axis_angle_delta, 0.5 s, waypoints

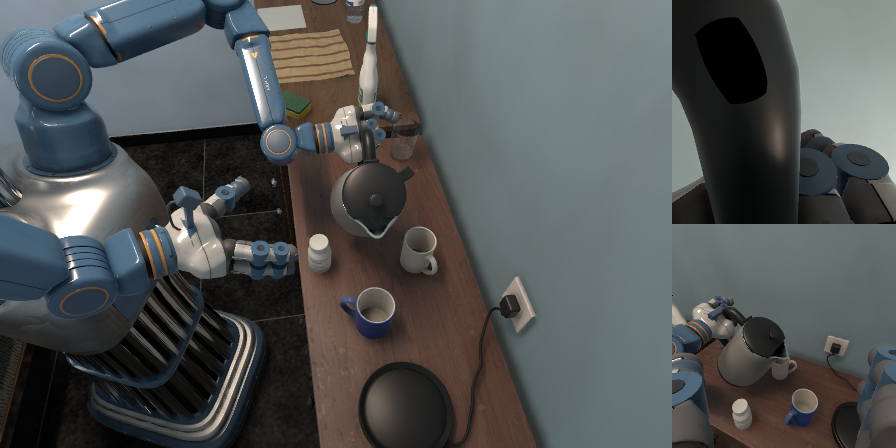R 473 -14 412, 68 69 -23, 71 -70 0, 115, tips 0 -72 116, 15 70 117, -15 70 117. L 602 334 297, 91 41 6, -37 75 55, 0, tips 0 20 119, 16 11 59, -15 9 58. Camera 660 -314 899, -14 55 -82, 97 25 0

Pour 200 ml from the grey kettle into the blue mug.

right position: -0.1 0.0 0.1; rotation: 0.08 -0.99 0.07 0.1
left position: 0.7 -1.7 1.8; rotation: 0.50 0.81 -0.32 2.2; gripper: 1.2; thumb: 0.0 0.0 0.1; index: 0.1 -3.4 -3.0; middle: -0.3 -3.4 -2.9
